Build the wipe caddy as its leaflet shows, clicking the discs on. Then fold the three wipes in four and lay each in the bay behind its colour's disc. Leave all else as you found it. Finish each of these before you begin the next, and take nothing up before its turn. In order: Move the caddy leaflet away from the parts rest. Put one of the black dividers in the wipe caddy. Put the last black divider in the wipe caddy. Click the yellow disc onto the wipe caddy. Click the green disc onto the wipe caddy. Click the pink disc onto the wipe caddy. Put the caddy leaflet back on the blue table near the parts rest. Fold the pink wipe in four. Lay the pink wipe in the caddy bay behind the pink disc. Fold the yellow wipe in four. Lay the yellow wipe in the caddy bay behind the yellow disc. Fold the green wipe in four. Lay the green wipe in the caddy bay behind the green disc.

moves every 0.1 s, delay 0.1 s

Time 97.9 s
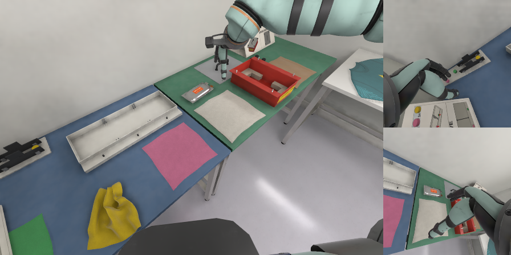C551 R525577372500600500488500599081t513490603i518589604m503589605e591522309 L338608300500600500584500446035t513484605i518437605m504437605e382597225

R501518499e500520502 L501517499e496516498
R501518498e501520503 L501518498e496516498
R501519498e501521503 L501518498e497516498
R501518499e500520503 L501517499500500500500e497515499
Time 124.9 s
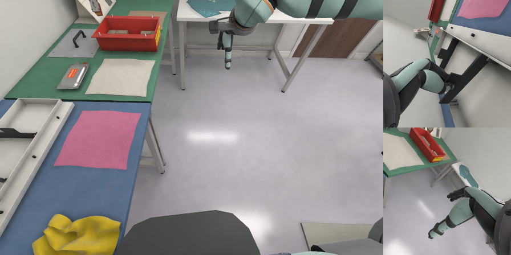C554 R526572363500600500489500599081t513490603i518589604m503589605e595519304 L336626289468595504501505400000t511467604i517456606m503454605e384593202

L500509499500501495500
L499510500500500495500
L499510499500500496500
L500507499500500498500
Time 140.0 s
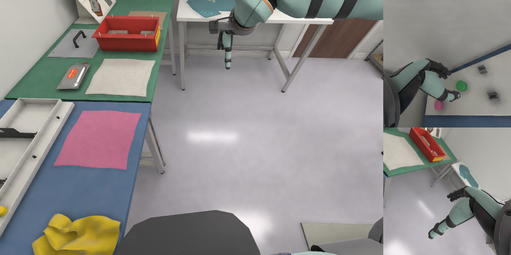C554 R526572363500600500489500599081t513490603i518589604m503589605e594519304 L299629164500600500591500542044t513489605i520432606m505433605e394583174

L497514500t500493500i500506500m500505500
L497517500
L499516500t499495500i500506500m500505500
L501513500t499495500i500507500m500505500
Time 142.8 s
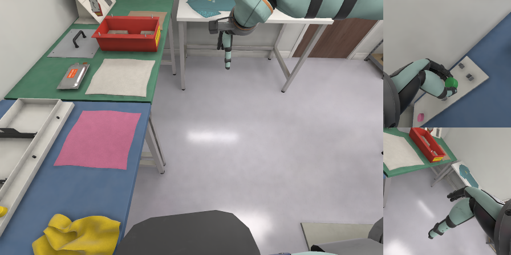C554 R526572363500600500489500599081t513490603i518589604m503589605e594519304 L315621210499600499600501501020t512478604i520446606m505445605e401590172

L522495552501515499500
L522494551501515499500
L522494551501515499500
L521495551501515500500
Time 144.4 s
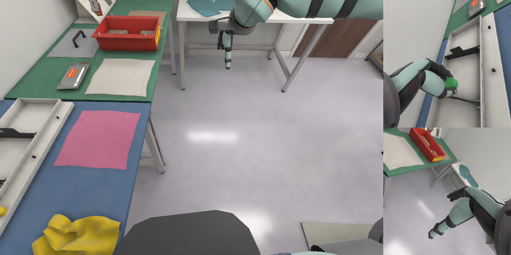C554 R526572363500600500489500599081t513490603i518589604m503589605e594518303 L348618302500600499564499423020t512478604i520446606m505445605e380592215

L517499552501514500500
L517500552501514500500
L517500552501514500500
L517500552501514500500
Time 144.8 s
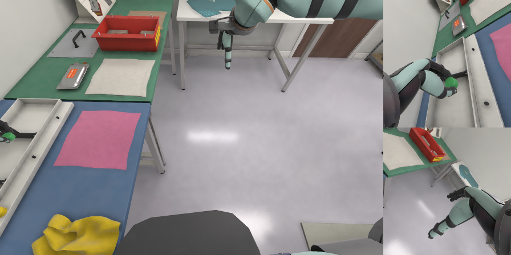C554 R526572363500600500489500599081t513490603i518589604m503589605e594518303 L355619325500600499546499411020t512478604i520446606m505445605e380592235

L517500552501514500500
L517502550501513500500
L515506544502510501500
L514511536502507501500
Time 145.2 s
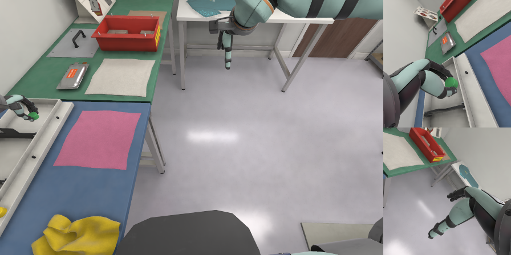C554 R526572363500600500489500599081t513490603i518589604m503589605e594518303 L362622349500600499527499404019t512478604i520446606m505445605e385589255

L511513525501504500500
L507511515
L503506507
Lt503483495i498511497m499507497
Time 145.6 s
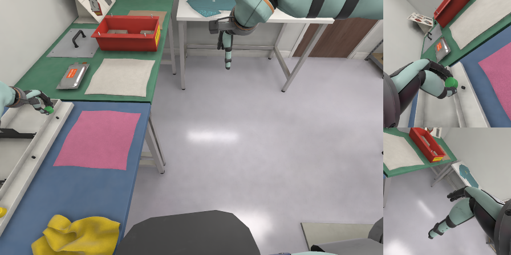C554 R526572362500600500489500599081t513490603i518589604m503589605e594518303 L364627355501600500525500403020t512478604i520446606m505445605e390589263

Lt503486496i499509497m499505498
hold
Li499510497m500505498
hold
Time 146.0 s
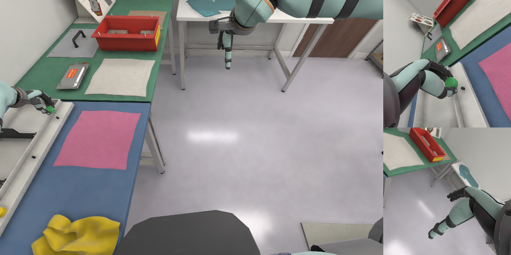C554 R526572363500600500489500599081t513490603i518589604m503589605e594518303 L364627356500600500525500403020t513478604i521446606m505445605e390589263

hold
L503506497
L505514495
L504515496
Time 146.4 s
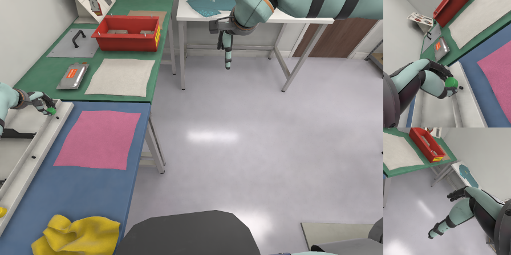C554 R526572363500600500489500599081t513490603i518589604m503589605e594518303 L365630355500600500525500403020t513478604i521446606m505445605e390591262

L503511498
L502506499
L501501499
L501500499
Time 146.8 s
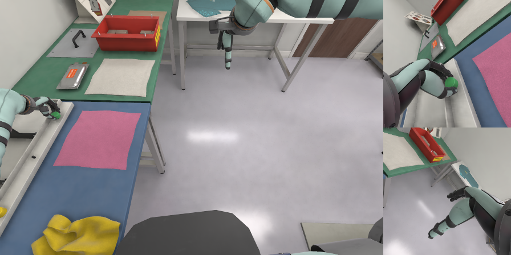C554 R526572363500600500489500599081t513490603i518589604m503589605e594518303 L365634355500600500525500403020t513478604i521446606m505445605e391592261

L500501499
L500502499t501485496
L501503499t501483495i498511497m500506498
L501505499t502481494i497512496m500507497
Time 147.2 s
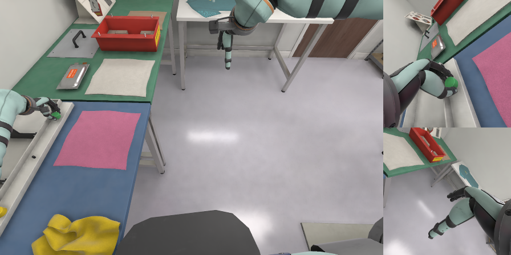C554 R526572363500600500489500599081t513490603i518589604m503589605e594518303 L365635355500600500525500403019t512478604i521446606m505446604e391592262

L500506499t502480494
L500502499t503486496i498509497m500505498
L501501499t503484495i498510497
L501502499t503482495i498511497m500506498
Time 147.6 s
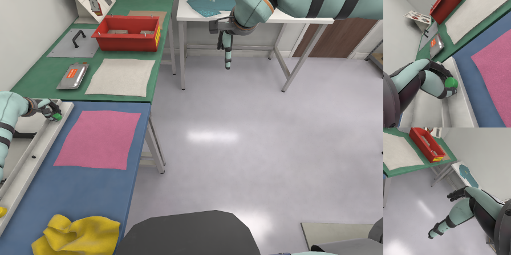C554 R526572363500600500489500599081t513490603i518589604m503589605e594518303 L365637355500600500525500403020t512478604i520446605m505446604e392593262

Lt503479494i498512497m500507498
L500500500
L500498500i498512496m500507497
L501497499
L501496499
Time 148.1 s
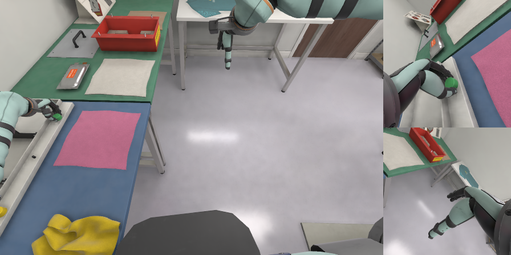C554 R526572363500600500489500599081t513490603i518589604m503589605e594518303 L365637355500600500525500403019t512478604i520447606m505446605e392593262

Lt503482495i498510497m500505498
Lt503484495i499509497m500504498
Lt503482495m500505498
Lt503480493i498511496m500507497
Lt502484496i498509498m500505498
Lt501495499i499503499m500502499
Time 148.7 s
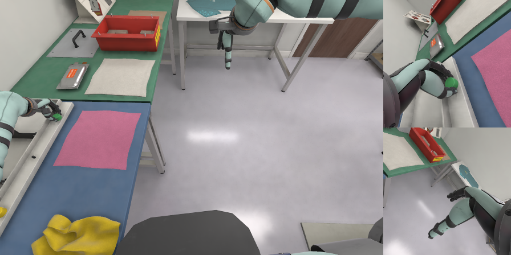C554 R526572363500600500489500599081t513490603i518589604m503589605e594518303 L365636354501600500525500403023t512480605i521445606m505445605e392593261

Lt500501500i500499500m500499500
Lt500501500i500499500m500498500
Lt500502500i500498500m500498500
Lt500502500i500498500m500498500
Lt500505500i500493500m500495500
Lt501510499i500488499m500489500
Lt501507500
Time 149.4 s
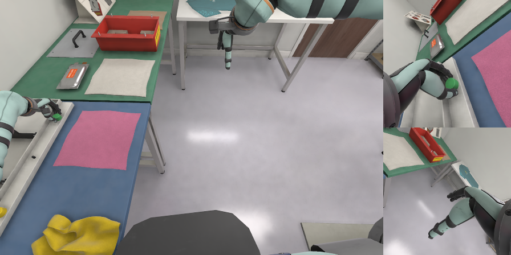C554 R526572363500600500489500599081t513490603i518589604m503589605e594518303 L365636355500600500525500403030t512484605i521441606m505441605e392592262

Li499493500
Li499498500
hold
L501496499
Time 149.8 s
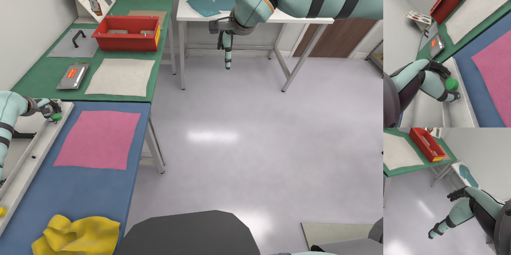C554 R526572363500600500489500599081t513490603i518589604m503589605e594518303 L365636354500600500525500403045t513490605i520432605m505432605e392592262

L501484499t500499500
L500470497
L497465485500497500500
L493466471500493500500
